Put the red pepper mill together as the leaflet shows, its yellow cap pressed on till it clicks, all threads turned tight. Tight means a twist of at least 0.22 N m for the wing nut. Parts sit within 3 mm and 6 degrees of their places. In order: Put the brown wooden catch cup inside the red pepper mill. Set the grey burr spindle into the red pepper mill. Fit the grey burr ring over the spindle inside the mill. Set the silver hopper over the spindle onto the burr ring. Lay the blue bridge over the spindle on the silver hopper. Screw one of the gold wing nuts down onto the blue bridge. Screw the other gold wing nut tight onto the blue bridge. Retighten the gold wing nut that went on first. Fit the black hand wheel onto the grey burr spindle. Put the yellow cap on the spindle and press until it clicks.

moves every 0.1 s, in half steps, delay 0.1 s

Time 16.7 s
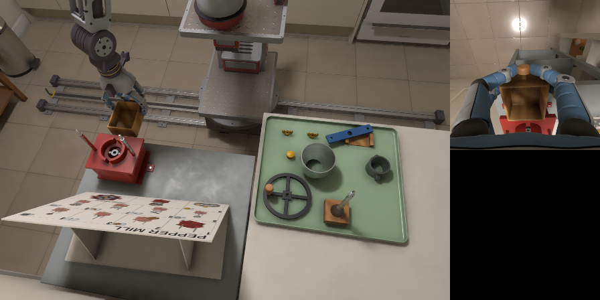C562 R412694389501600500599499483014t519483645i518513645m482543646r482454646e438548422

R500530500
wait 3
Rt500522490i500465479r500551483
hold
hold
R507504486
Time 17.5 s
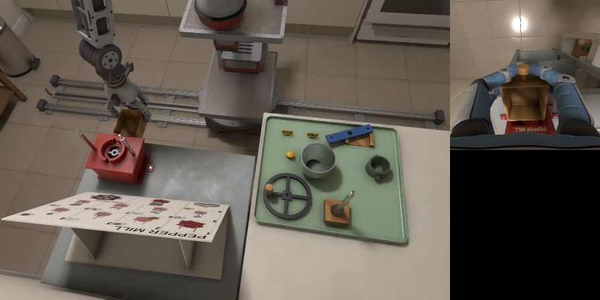C562 R412700389501600500599499483014t519483645i518513645m482543646r482454646e436550420

R512508475500502500500
R510508479
hold
hold
R500498500
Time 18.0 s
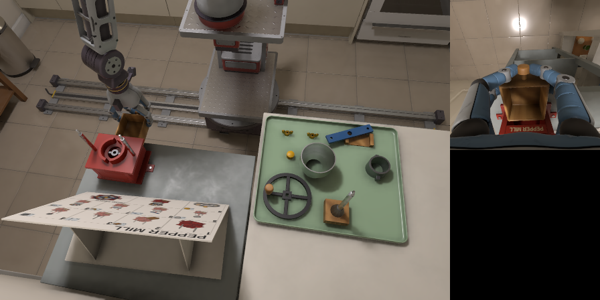C562 R413701386501600500598499482014t519483645i518513645m482543646r482454646e437552417

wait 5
R497500495
R495500489497500499500
R497500485
R498500487
hold
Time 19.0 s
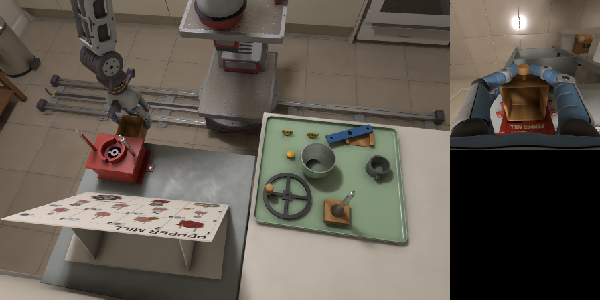C562 R413701383501600499598499482014t519483645i518513645m482543646r482454646e437552416

hold
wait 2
Ri501465480m501453483r501550483
hold
hold
R499498484
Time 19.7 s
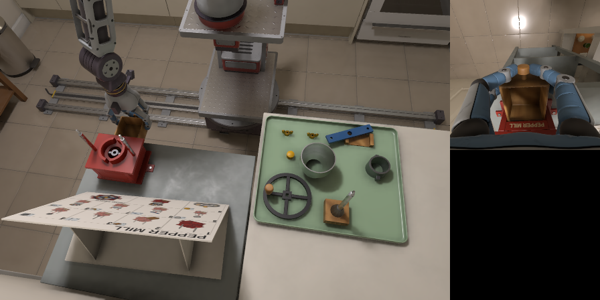C562 R413701383501600499598499482014t519483645i518513645m482543646r482454646e437552416

R497498471
R496500462
R494500463
R494500463
R494500466
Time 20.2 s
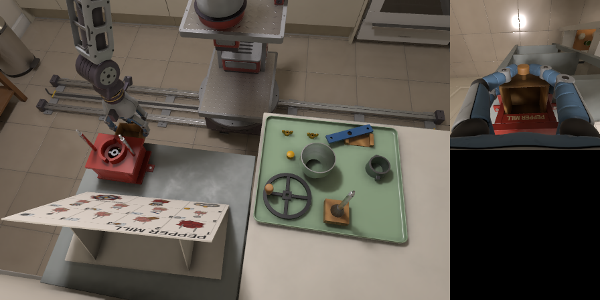C562 R411701375501600499598499482014t519483645i518513645m482543646r482454646e437555412

R495500472
R497500478
R498500482
hold
R499500496
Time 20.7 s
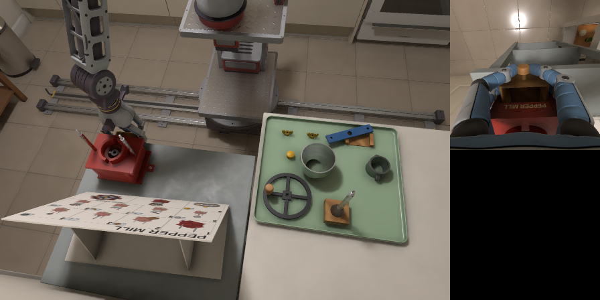C562 R411701369501600499598499482014t519483645i518513645m482543646r482454646e438557410

hold
hold
hold
Rt500511496i500481492m500475495r500527496
Rt500501500i500499500m500500501r500500501
Rt500499500i500501500m500501500r500499500
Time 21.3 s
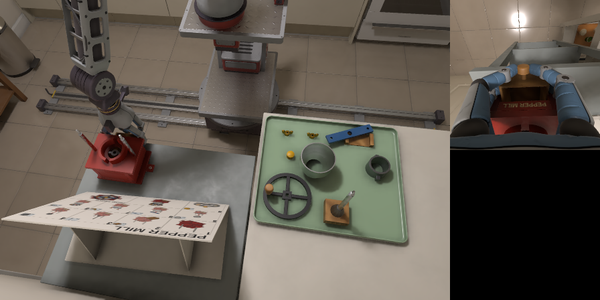C562 R411701368501600499598499482016t519482645i518514646m482544646r482453646e438557410

hold
Rt500500499
Rt500499500i500500499m500500499r500500499
Rt500495500i500505500m500504500r500496500
Rt500485500i500515500m500508500r500492500
Rt500480501i500521501m500513500r500489500
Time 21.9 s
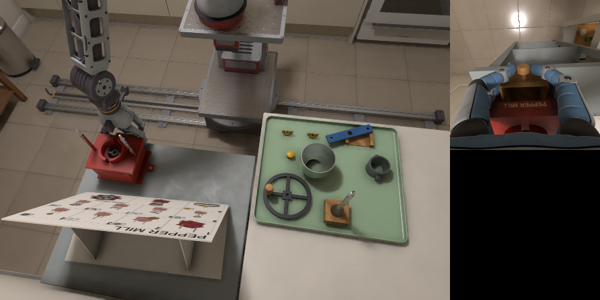C562 R411701368501600499598499482029t519475645i518520646m482549646r482448646e438557410

Rt500481501i500524501m500516500r500489500
Rt500485501i500521501m500513500r500490500
Rt500487500i500518500m500509500r500490500
hold
Rt500495500r500497500
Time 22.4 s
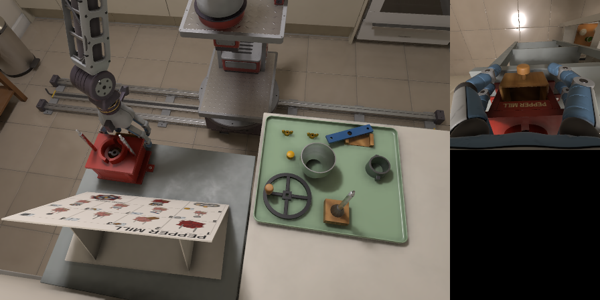C562 R411701368501600499598499482084t519450646i518550647m482566646r482432646e438557410

Rr500501500
Rr500503500
Rr500503500
Rr500503500
Rr500503500
Rr500503500
Rr500503500
hold
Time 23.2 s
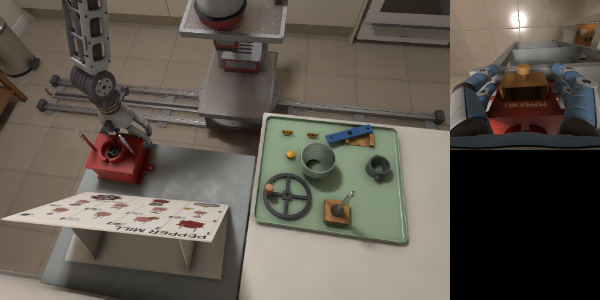C562 R411701368501600499598499482088t519448647i518552646m482566646r482438646e438557410

R499500503r500502500
R502500521503498501500r500503500
R506502544504496502500r500503500
R495500559m500499500r500503500
R474500561m500498500r500503500
R456500549m500497500r500503500
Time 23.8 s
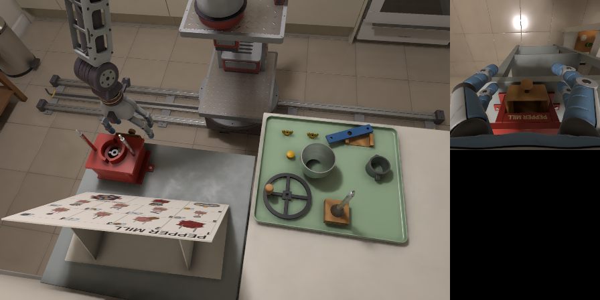C562 R410701378500600500599500484088t519448647i518552646m482566646r482441646e437555413

R449500535m500497500r500503500
R455500516m500497500r500503500
R470500501m500497500r500503500
R484500487m500497500r500504500
R491500477m500497500
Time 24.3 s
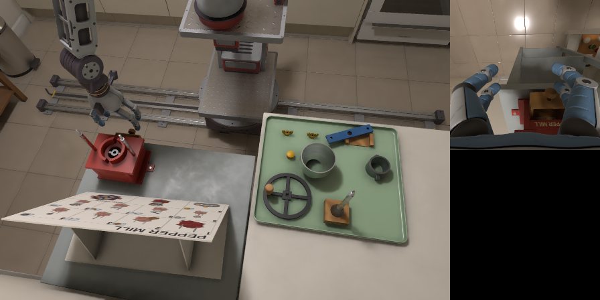C562 R399701383500600500599500484088t519448647i518552646m482561646r482446646e430555417

R496500469
R496500469m500498500
R496500476
R498500482
R499500488
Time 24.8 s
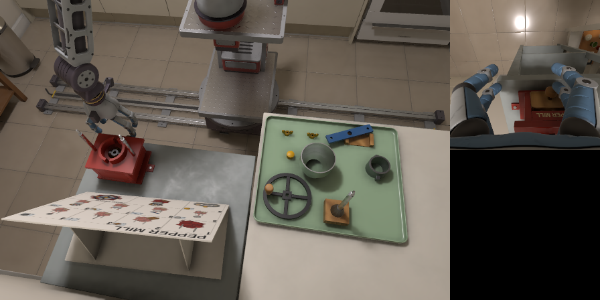C562 R398701376500600501599500484088t519448647i518552646m482559646r482448646e431558414

R499500491
R498500494
hold
hold
hold
hold
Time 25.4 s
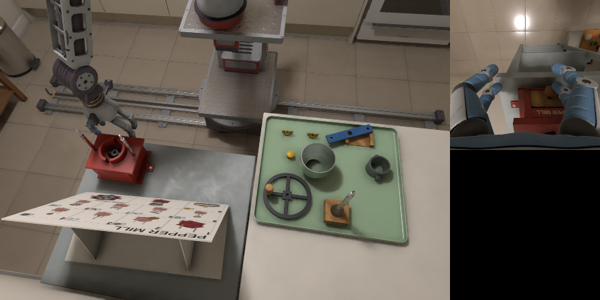C562 R398701375500600501599500484088t519448647i518552646m482558646r482448646e431558414

hold
R503498515
R505490528
R510460525
R518428509i500498500m500498500r500503500
R539412490t500503500i500494500m500494500r500506500
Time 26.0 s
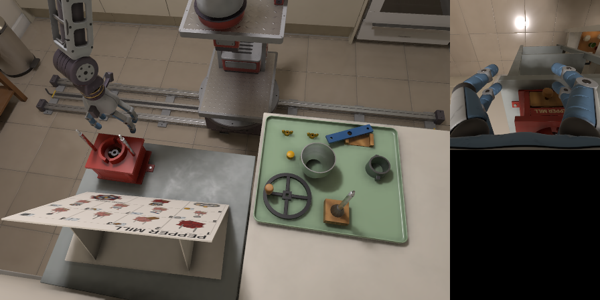C562 R400693379500600500599500484088t519448647i518552646m482558646r482448646e434551419

R558416475t500507500i500491500m500491500r500509500
R575430464t500510500i500489500m500489500r500511500
R584442460t500508500i500489500m500489500r500512500
R591452455t500506500i500488500m500488500r500512500
R592454454t500504500i500488500m500488500r500512500
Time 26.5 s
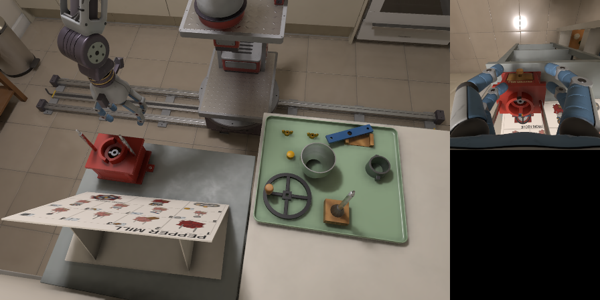C562 R419675370499600501599501484063t519458647i518537646m482544646r482463646e451541424

R592456454t500505500i500488500m500488500r500512500
R593458456t500508500i500488500m500488500r500511500
R595468455t500510500i500495500m500488500r500504500
R595478452t500511500i500495500m500489500r500504500
R597488451t500511500m500495500r500503500
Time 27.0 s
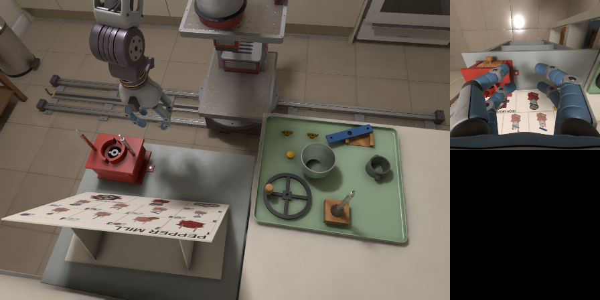C562 R441666359499600501599501484040t519469647i518524646m482528646r482475646e463538424

R600492451t500505500m500496500
R600494451t500501500m500499500r500501500
R600494451t500505498i500492498m500491498r500508498
R600496451t500502500i500500501m500499500r500500501
R600494451t500503499i500496499m500496499r500504499
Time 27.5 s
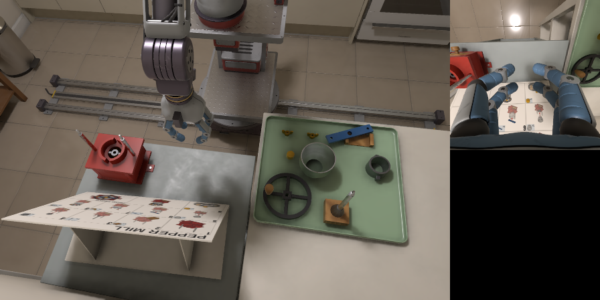C562 R470664345499600501599501484024t519479646i518518646m482519646r482481646e477540417

R599492450t500499501i500504501m500503501r500497501
R602494450m500502501
R602494450r500497501
R600494451
R598492452
